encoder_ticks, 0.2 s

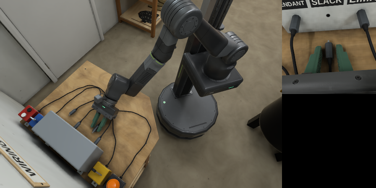R joints 83 58 82 -67 -30 -136, 224 -722 16, 54 -64 -54, -77 -64 0, 26. Torso joints 438. Base. Camera 508 -586 733, -47 13 -87, 28 96 -1
2994,2710,2980,1285,1707,506,26,438,0,0,2048

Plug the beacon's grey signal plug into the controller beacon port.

2994,2710,2980,1284,1707,506,0,438,0,0,2048
